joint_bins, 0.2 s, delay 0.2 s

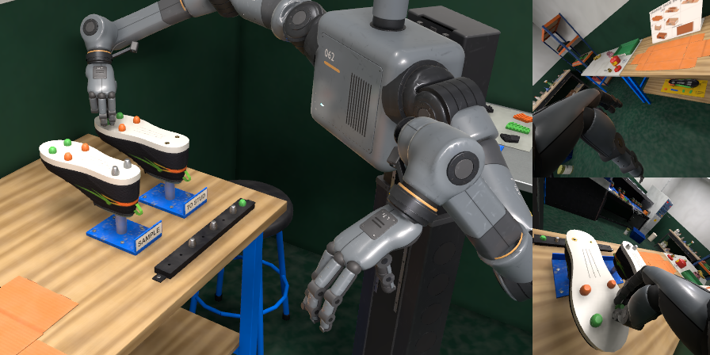R joints 42 92 -81 55 -23 77 60, 448 -567 195, -1 -1 -100, 31 95 -1, 8, tips 16 34 124, 24 56 124, 6 61 124, -14 43 56. L joints -6 51 42 131 65 -102 10, 412 472 382, 0 0 -100, -100 0 0, 96, tips 17 13 122, 29 -106 123, 6 -107 125, -18 -107 121. Torso joints 748. Base. Camera 879 1078 978, -42 -77 -49, -89 45 5

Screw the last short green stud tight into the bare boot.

143 104 129 87 99 182 93 36 128 126 128 128 130 128 128 130 128 128 128 128 128 128 128 128 128 128 128 255 128 128 128 128 128 128 128 128 128 128 128 128 128 128 128 128
